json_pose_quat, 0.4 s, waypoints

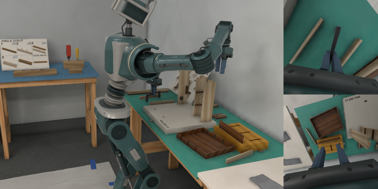R 400 -330 393, 0 0 -100, 2 100 0, 33. L 342 342 55, 0 0 -100, -42 91 0, 8. Base. Camera -489 -1543 744, 35 88 -32, 93 -35 3
{"right": {"position": [0.400, -0.330, 0.393], "rotation": [0.001, -0.008, -1.000, 0.000], "gripper": 0.033}, "left": {"position": [0.342, 0.342, 0.055], "rotation": [0.002, 0.216, -0.976, 0.001], "gripper": 0.008}, "base": [0.000, 0.000, 0.000]}

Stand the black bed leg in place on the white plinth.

{"right": {"rotation": [0.002, -0.010, -1.000, -0.003]}, "left": {"position": [0.332, 0.284, 0.096], "rotation": [0.002, 0.316, -0.949, 0.002], "gripper": 0.000}}
